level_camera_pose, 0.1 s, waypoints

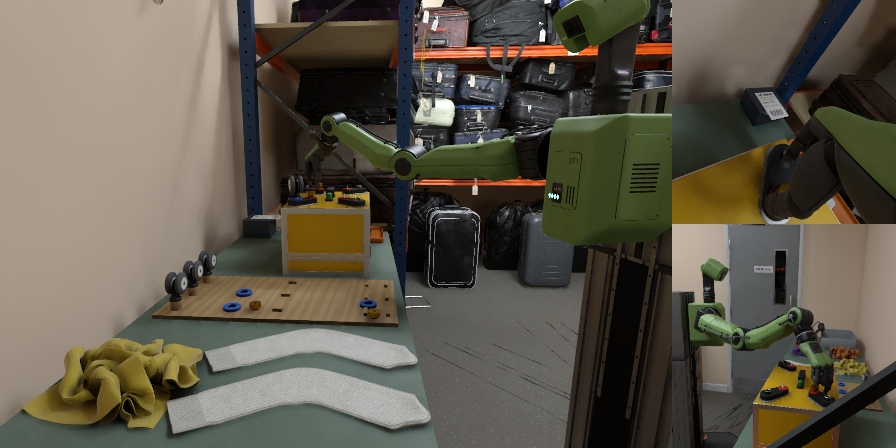R -79 152 1422, -4 100 -3, -51 1 86, 21, tips 15 20 125, 15 69 125, 6 44 74, -10 40 66. Base. Camera 391, 0 20 98, 100 0 0
R480538605496600497449501586021t500500500i500500500m500500500r500500500 B500500500

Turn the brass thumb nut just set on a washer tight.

R483538601499600499453500588011t503511499m500500499
